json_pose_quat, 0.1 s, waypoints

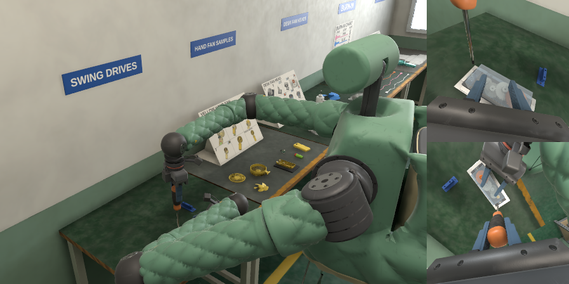R 651 10 221, 0 0 -100, -82 57 0, 29. L 620 -56 65, 81 11 -57, 14 -99 0, 48. Base. Camera 14 1001 1022, 39 -80 -45, -90 -44 0
{"right": {"position": [0.651, 0.010, 0.221], "rotation": [0.000, -0.465, 0.885, -0.002], "gripper": 0.029}, "left": {"position": [0.620, -0.056, 0.065], "rotation": [0.033, -0.884, -0.059, -0.462], "gripper": 0.048}, "base": [0.000, 0.000, 0.000]}

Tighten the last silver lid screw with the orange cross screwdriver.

{"right": {"position": [0.642, 0.013, 0.200], "rotation": [0.001, -0.531, 0.847, -0.003], "gripper": 0.000}, "left": {"position": [0.620, -0.056, 0.064], "rotation": [0.028, -0.885, -0.063, -0.460]}}
